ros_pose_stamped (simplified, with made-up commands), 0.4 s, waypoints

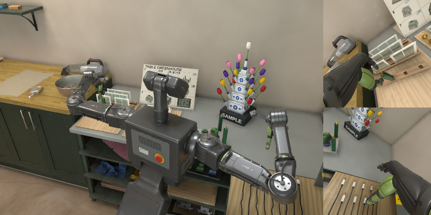R 332 -417 255, 0 0 -100, 100 0 0, 96, tips 15 -12 123, 21 106 124, 4 106 125, -13 107 122, -28 104 102. L 353 708 163, 0 0 -100, -93 -36 0, 19, tips 15 -23 124, 15 -70 125, 6 -44 74, -10 -40 66, -22 -39 60. Base. Camera -782 -531 1065, 71 47 -53, 54 -84 -1
right_pose: {position: {x: 0.3316, y: -0.4172, z: 0.2552}, orientation: {x: 0.707, y: 0.707, z: -0.001, w: 0.000}}
right_gripper: {position: 0.0960}
right_thumb: {thumb_x: 0.0150, thumb_y: -0.0120, thumb_z: 0.1231}
right_index: {index_x: 0.0211, index_y: 0.1056, index_z: 0.1242}
right_middle: {middle_x: 0.0040, middle_y: 0.1063, middle_z: 0.1253}
right_ring: {ring_x: -0.0125, ring_y: 0.1067, ring_z: 0.1216}
right_little: {little_x: -0.0281, little_y: 0.1044, little_z: 0.1022}
left_pose: {position: {x: 0.3530, y: 0.7077, z: 0.1626}, orientation: {x: -0.825, y: 0.564, z: -0.001, w: 0.002}}
left_gripper: {position: 0.0187}
left_thumb: {thumb_x: 0.0151, thumb_y: -0.0233, thumb_z: 0.1242}
left_index: {index_x: 0.0151, index_y: -0.0704, index_z: 0.1253}
left_middle: {middle_x: 0.0063, middle_y: -0.0437, middle_z: 0.0742}
left_ring: {ring_x: -0.0097, ring_y: -0.0402, ring_z: 0.0657}
left_little: {little_x: -0.0217, little_y: -0.0387, little_z: 0.0596}
base: {forward: 0.0000, left: 0.0000, turn_left: 0.000}

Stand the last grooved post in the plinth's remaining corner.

right_pose: {position: {x: 0.3324, y: -0.4182, z: 0.2546}, orientation: {x: 0.707, y: 0.707, z: -0.001, w: 0.000}}
left_pose: {position: {x: 0.3548, y: 0.7069, z: 0.1298}, orientation: {x: -0.823, y: 0.568, z: -0.003, w: 0.000}}
left_gripper: {position: 0.0192}
left_thumb: {thumb_x: 0.0150, thumb_y: -0.0235, thumb_z: 0.1242}
left_index: {index_x: 0.0148, index_y: -0.0703, index_z: 0.1259}
left_middle: {middle_x: 0.0062, middle_y: -0.0437, middle_z: 0.0734}
left_ring: {ring_x: -0.0098, ring_y: -0.0403, ring_z: 0.0652}
left_little: {little_x: -0.0215, little_y: -0.0387, little_z: 0.0596}
base: {forward: -0.0005, left: 0.0003, turn_left: 0.000}
